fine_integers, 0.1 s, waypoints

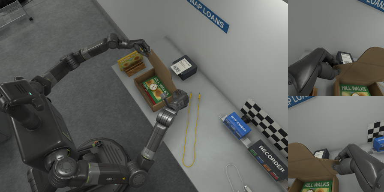R 679 -116 181, 29 77 -58, 95 -30 7, 0, tips 14 40 124, 17 53 126, 6 44 74, -10 40 65, -21 39 59. L 685 194 183, 25 -78 -58, -96 -25 -7, 1, tips 15 -36 125, 21 -52 126, 4 -53 126, -13 -54 123, -27 -53 109. Base. Camera 321 -563 1185, 17 46 -87, 85 -52 -10
67860,-11627,18117,-19265,-14692,-10634,0,1411,4024,12412,1696,5275,12593,638,4371,7357,-988,4036,6537,-2106,3926,5898,68508,19441,18275,18877,-15087,10348,125,1464,-3613,12478,2090,-5200,12566,380,-5276,12605,-1297,-5386,12269,-2716,-5272,10923,0,0,0

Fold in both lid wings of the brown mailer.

67127,-11016,18096,-20707,-13352,-11292,0,2006,7329,10562,2444,1829,10413,638,4370,7056,-990,4038,6283,-2093,3922,5746,67761,18923,18267,20302,-13735,11017,0,1915,-6912,10916,1991,-3848,11800,477,-4418,12094,-1194,-4731,11966,-2717,-4990,10924,8,-52,7
